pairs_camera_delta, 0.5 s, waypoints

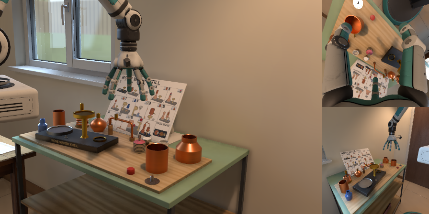R -117 -51 1151, -3 97 22, -63 -19 75, 158, tips 0 -90 147, 85 -28 147, 53 73 147, -53 73 147, -85 -28 147. Base. Camera 492, 3 -97 -23

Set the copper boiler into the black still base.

position x=-2 y=+53 z=+13 rotation rx=+0.1 ry=+0.0 rz=+0.1
